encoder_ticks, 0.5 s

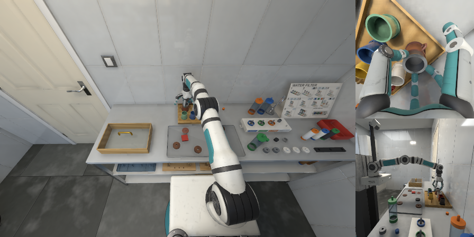R joints -8 70 37 0 73 23, 798 106 91, 0 0 -100, 97 -26 0, 53, tips 0 -34 146, 89 -29 145, 20 29 146, -20 28 146, -89 -29 145. Torso joints 699. Base. Camera 21 187 820, 64 -1 -77, -1 -100 0
1955,2849,2469,2048,2874,2311,53,0,-34,146,89,-29,145,20,29,146,-20,28,146,-89,-29,145,699,0,0,2048

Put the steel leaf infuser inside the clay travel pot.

1955,2871,2463,2048,2857,2311,38,0,-21,140,89,-29,145,11,18,141,-11,18,142,-89,-29,145,699,0,0,2048
